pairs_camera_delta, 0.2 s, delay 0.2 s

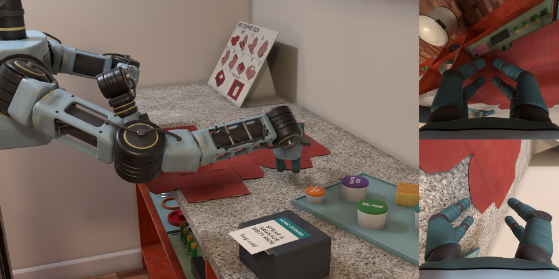R 204 29 1265, 25 26 93, 13 -96 23, 61, tips 19 -39 131, 19 38 131, -19 38 131, -19 -38 131. L -161 57 1331, 36 91 23, 25 -33 91, 11, tips 18 14 131, 19 -14 131, -19 -14 131, -19 14 131. Base. Camera 1389, -3 -94 -33

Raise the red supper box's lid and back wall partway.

R: position x=+0 y=+9 z=-2 rotation rx=-0.1 ry=+0.0 rz=+0.0 grip=-1 thumb thumb_x=+0 thumb_y=+0 thumb_z=+0 index index_x=+0 index_y=+0 index_z=+0 middle middle_x=+0 middle_y=+0 middle_z=+0 ring ring_x=+0 ring_y=+0 ring_z=+0 | L: position x=+0 y=+9 z=+4 rotation rx=-0.1 ry=+0.0 rz=+0.0 thumb thumb_x=+0 thumb_y=+0 thumb_z=+0 index index_x=+0 index_y=-1 index_z=+0 ring ring_x=+0 ring_y=+0 ring_z=+0 | base forward=+0 left=+0 turn_left=+0.0
